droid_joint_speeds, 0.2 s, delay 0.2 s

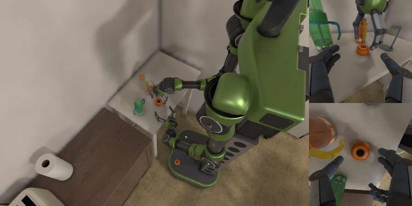R joints -22 -11 103 -18 -55 -152, 436 -103 858, 0 0 -100, -100 0 0, 83, tips 0 -51 145, 12 49 147, -12 50 147. L joints -14 -18 72 99 -69 -33, 367 -22 860, 74 -66 -12, -67 -75 0, 98, tips 0 58 145, 12 -57 147, -12 -57 146. Torso joints 744. Camera 158 570 2048, 21 -46 -86, -92 -39 -2

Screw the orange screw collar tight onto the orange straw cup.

[0.00, 0.03, -0.19, -0.04, 0.15, 0.06, 0.41, 0.000, 0.026, 0.000, 0.000, -0.027, 0.000, 0.000, -0.023, 0.000, 0.00, 0.00, 0.00, 0.00, 0.00, 0.00, 0.22, 0.000, 0.000, 0.000, 0.000, 0.000, 0.000, 0.000, 0.000, 0.000, 0.000]
